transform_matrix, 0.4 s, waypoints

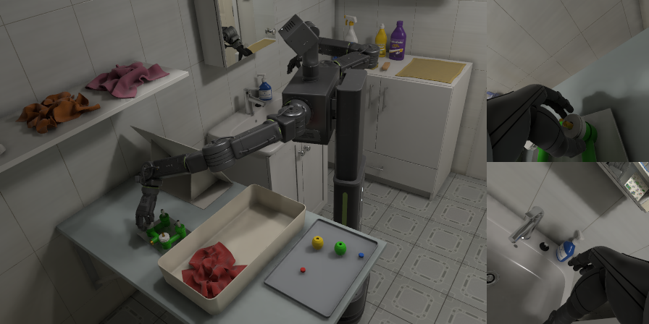R 272 -536 207, 0 0 -100, 90 -43 0, 81, tips 13 -10 103, 18 89 104, 3 90 105, -11 90 102, -24 88 86. L 532 578 65, 0 0 -100, 1 -100 0, 41, tips 13 -12 105, 20 -66 106, 5 -66 105, -8 -33 55, -18 -33 50. Base. Camera -319 1432 1038, 37 -75 -55, -92 -37 -11
right matrix: 0.433 0.901 0.001 0.272 0.901 -0.433 0.001 -0.536 0.002 0.000 -1.000 0.207; gripper: 0.081; thumb: 0.013 -0.010 0.103; index: 0.018 0.089 0.104; middle: 0.003 0.090 0.105; ring: -0.011 0.090 0.102; little: -0.024 0.088 0.086
left matrix: 1.000 0.006 0.001 0.532 0.006 -1.000 -0.002 0.578 0.001 0.002 -1.000 0.065; gripper: 0.041; thumb: 0.013 -0.012 0.105; index: 0.020 -0.066 0.106; middle: 0.005 -0.066 0.105; ring: -0.008 -0.033 0.055; little: -0.018 -0.033 0.050
base: 0.000 0.000 0.000

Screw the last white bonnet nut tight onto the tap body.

right matrix: 0.433 0.901 0.000 0.273 0.901 -0.433 0.002 -0.536 0.002 0.000 -1.000 0.207
left matrix: 1.000 -0.026 -0.002 0.532 -0.026 -1.000 -0.002 0.578 -0.002 0.002 -1.000 0.064; gripper: 0.030; thumb: 0.013 -0.018 0.105; index: 0.020 -0.060 0.106; middle: 0.005 -0.061 0.105; little: -0.017 -0.033 0.050
base: 0.000 0.000 -0.001
